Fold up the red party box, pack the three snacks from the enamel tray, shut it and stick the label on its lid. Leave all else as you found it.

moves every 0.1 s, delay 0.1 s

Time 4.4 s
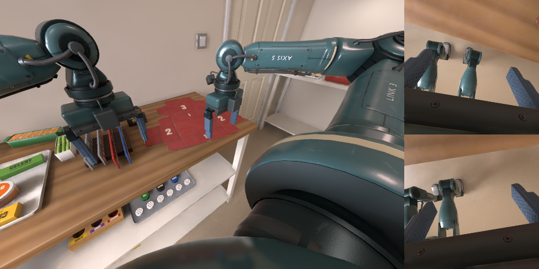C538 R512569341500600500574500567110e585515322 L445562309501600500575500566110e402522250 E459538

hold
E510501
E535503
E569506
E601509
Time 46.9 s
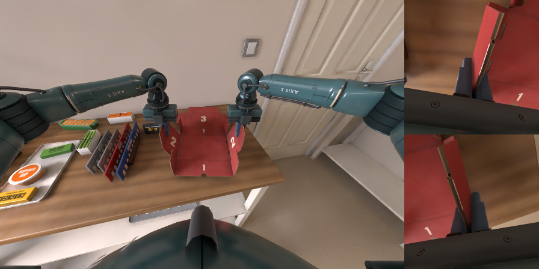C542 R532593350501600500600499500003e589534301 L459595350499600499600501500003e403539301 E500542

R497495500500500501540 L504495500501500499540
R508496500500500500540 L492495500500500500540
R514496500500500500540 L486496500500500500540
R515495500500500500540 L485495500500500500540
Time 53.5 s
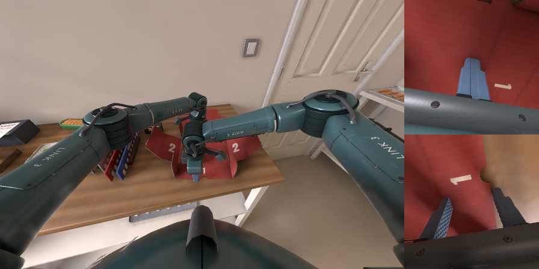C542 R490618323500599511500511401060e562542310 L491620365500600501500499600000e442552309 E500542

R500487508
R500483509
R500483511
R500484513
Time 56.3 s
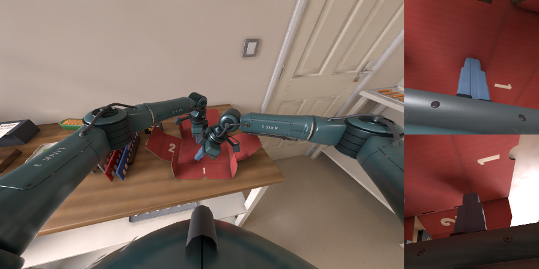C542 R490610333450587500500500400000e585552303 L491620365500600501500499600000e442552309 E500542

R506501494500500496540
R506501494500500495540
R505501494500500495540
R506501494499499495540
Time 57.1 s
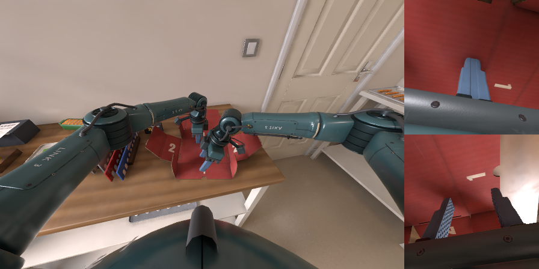C542 R496610328462593500500500400060e587548303 L491620365500600501500499600000e442552309 E500542

R533504499499500490500e513491494
R538504500500500489519
R539503501500500490500
R538504502499500491500
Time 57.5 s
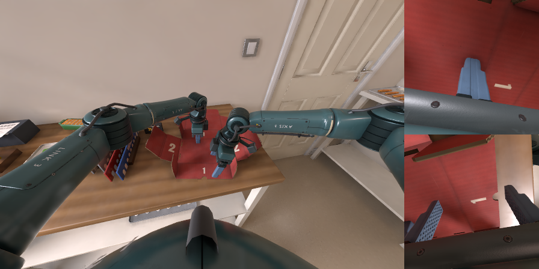C542 R509611327475597500500500400096e592544301 L491620365500600501500499600000e442552309 E500542

R536504502499500493500
R531503503500500495489
R519502506
R507501509
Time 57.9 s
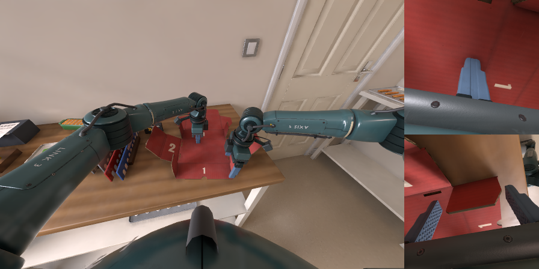C542 R524612327485599500500500400089e599542296 L491620365500600501500499600000e442552309 E500542

R501494511
R500487515500500499495
R499483518
R499483520501500500492
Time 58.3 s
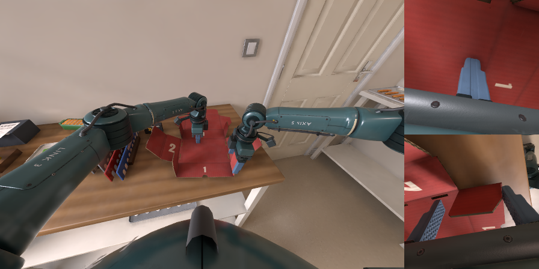C542 R526609330486599499501499400084e599541296 L491620366500600501500499600000e442552310 E500542

R499485521
R499488522501501501493
R499492523
R499497523502500500509
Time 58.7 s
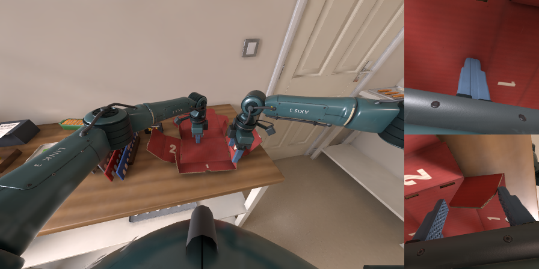C542 R526603337486599498501498400072e596539298 L491620366500600502500498600000e442552310 E500542

R499501509
R499505493502500500512e506497496
R500509483
R498510481501500500505
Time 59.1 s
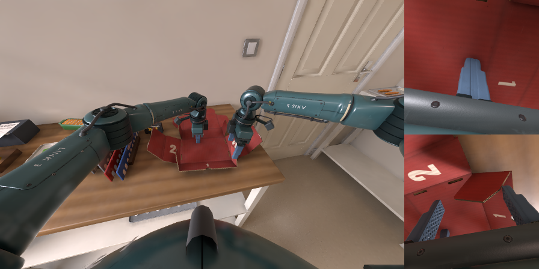C542 R526602339486599499501499400090e595538298 L491620366500600502500498600000e442552309 E500542

R491512480502500499500
R483513481503500498494
R473514481505500496500
R465514483506500495487
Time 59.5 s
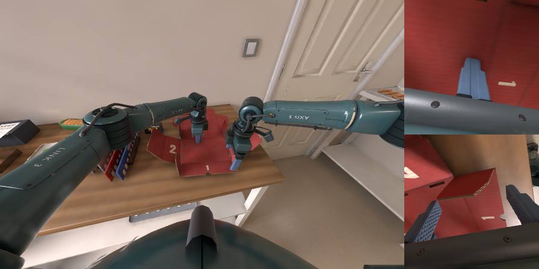C542 R522607330488599502501502400095e596539298 L491620366500600502500498600000e442552309 E500542

R461512487505500495500
R462511492504501496491
R463511496503501497500
R464511497503500497491e460502513
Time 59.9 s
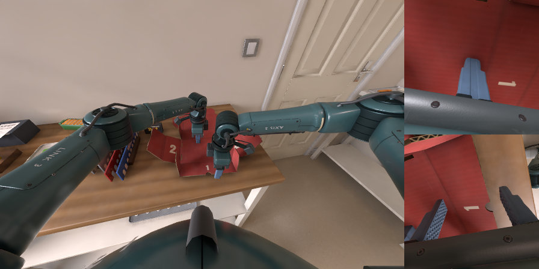C542 R507612324495599510500510400074e582540305 L491620366500600502500498600000e442552309 E500542

R464510497502500497500
R467509498502500497500
R479506499
R492503500
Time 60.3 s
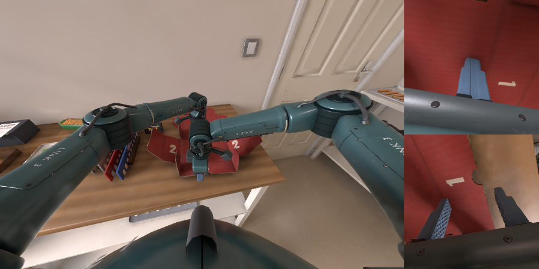C542 R492615323499599513501513401065e565542310 L491620366500600502500498600000e442551309 E500542

hold
R500501501500500500500
R501501502500500500495
R504502505499498500500
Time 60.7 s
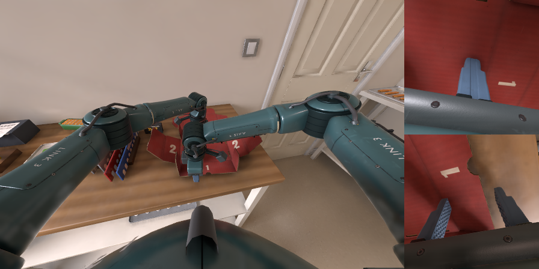C542 R490616322500599514501514401065e563542310 L491620366500600502500498600000e442551309 E500542

R507502509498495500500
R508503511497494500500
R508502511498494500500
R505497510499496500500
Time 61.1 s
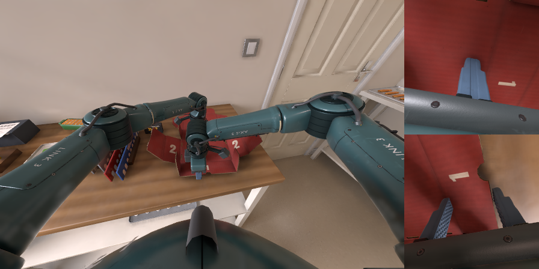C542 R493617325499599511506512401060e565543310 L491620366500600502500498600000e442551309 E500542

R502491512
R501486514
R501485516
R500485519
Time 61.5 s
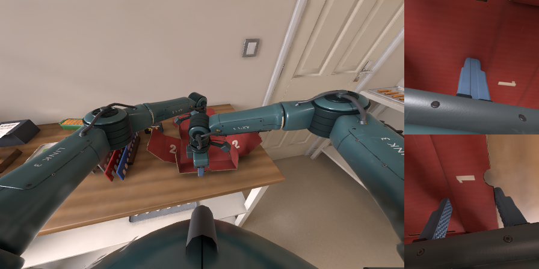C542 R493613327499600509510509401062e566541310 L491620366500600502500498600000e442552310 E500542

R500486520501501501488
R501492516500500505500
R501498510499500511479
R501501505498499514500
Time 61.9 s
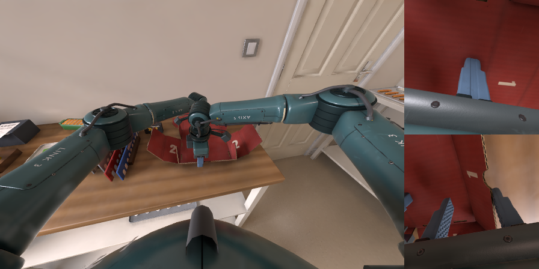C542 R493607332496600509510509401052e567539310 L491620366500600502500498600000e442552310 E500542

R501501504497499514487
R500501505497499513500
R500503506496499512488
R500504506496500512500
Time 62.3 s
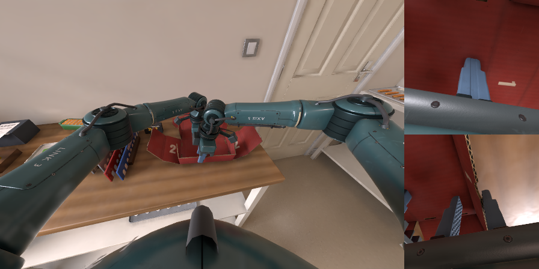C542 R493607333477597504510507401031e576544307 L491620366500600502500498600000e442552309 E500542

R500505505496500513478
R500506505496500515500
R500506506495500516500
R501505505496500511500
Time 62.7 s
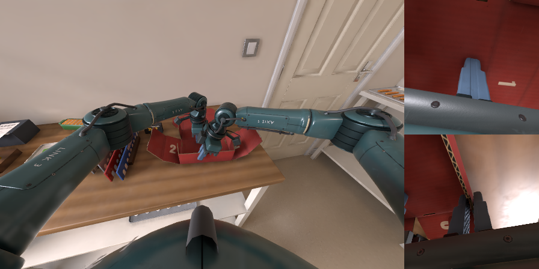C542 R493609334459591498510503400005e583550304 L491620366500600502500498600000e442552309 E500542

hold
hold
L493494502498498499540
L486475508498496498540
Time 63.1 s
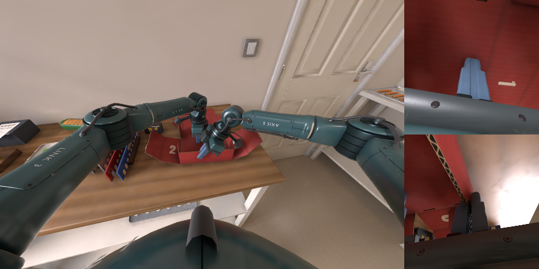C542 R493608335450587496510501400003e586553303 L491620366500600502500498600000e442552310 E500542

L483458515499495497540
L483455514500496497540
L478463515500497496540
L471475517500497495540
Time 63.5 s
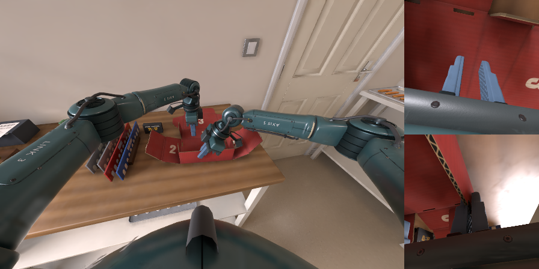C542 R493608335450586496510501400003e586553302 L484606370504600501493500600028e437545310 E500542

L466490517500498494540
L467503515500499494540
L477517510500500496540
L488526505500500498500
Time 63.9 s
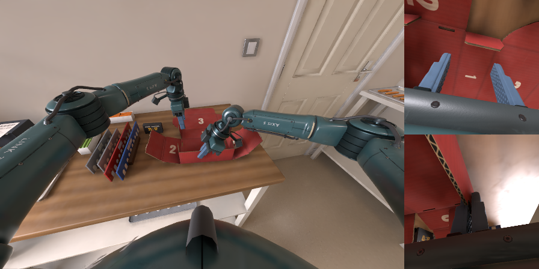C542 R493608335450586496510501400003e586553302 L471600376512599501491500600064e430543309 E500542

L496532501
L498532499
L501521496
L501508493
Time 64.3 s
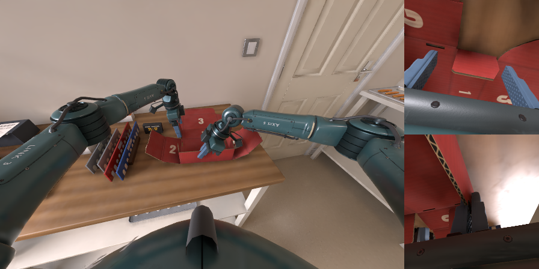C542 R493608335450586496510501400003e586553302 L468612377514599501491500600095e429549309 E500542

L500501492
L500500491
L501495490
L502489489
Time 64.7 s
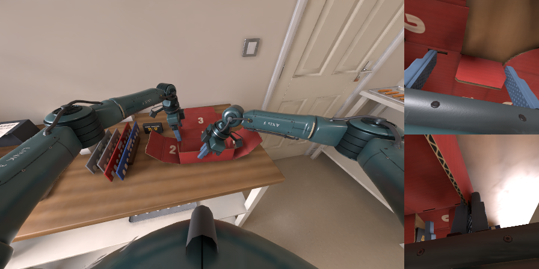C542 R493608335450586495510501401003e586553302 L468613374514599502490499600097e424550308 E500542

L502486487
L502486484
L502488482
L503491480498501500500
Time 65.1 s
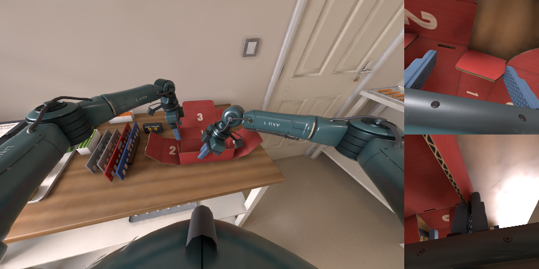C542 R493608335450586495511500401003e586554302 L468607371514599503490498599097e418547307 E500542

L503493479
L502496477
L502498476
L502500475496500500490
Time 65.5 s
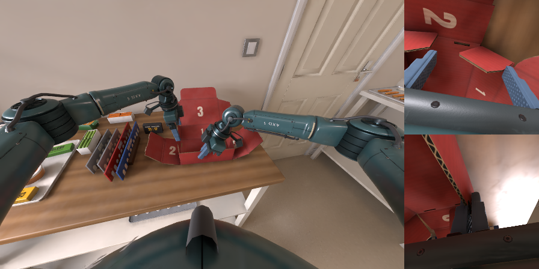C542 R493608335450586495511500401003e586554302 L469602364514599504491497600097e412544305 E500542

L502503477e490496496
L502505480497500500484e491499496
L501507486e495501498
L500507491498500500492
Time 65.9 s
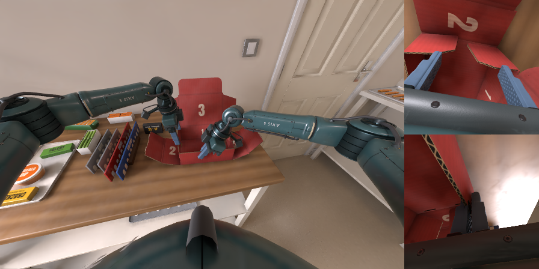C542 R493609335450586495511500401003e586554302 L470601355514599504490498600080e407543303 E500542

L500506494
L500506495498500500490
L500508495
L500510495
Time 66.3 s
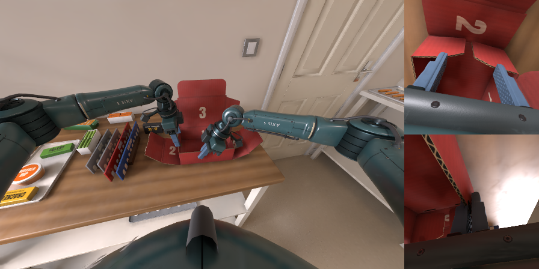C542 R493608335450586495511500401003e586554302 L470603352514599503490498600064e405543302 E500542

L500509496
hold
hold
R500504503500502500519
R499503502
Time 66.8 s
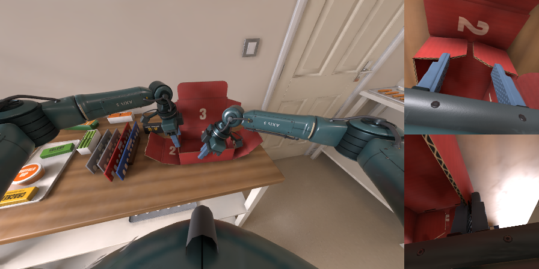C542 R493609335450586495511500401003e586554302 L470603351514599503490498600062e405543302 E500542

R499502502
R499498500
R500497500
R502494500
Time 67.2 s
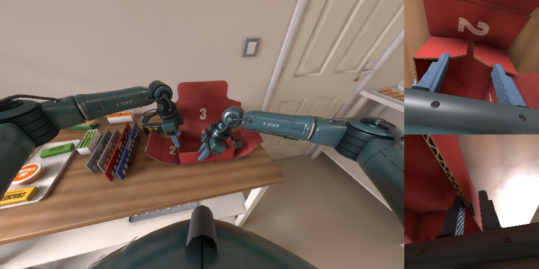C542 R493609335450586496510500400022e586554302 L470603351515599503490498600062e405543302 E500542

R512481502500498499500
R523467504500496499478
R529467506502493500500
R529476506504489500500
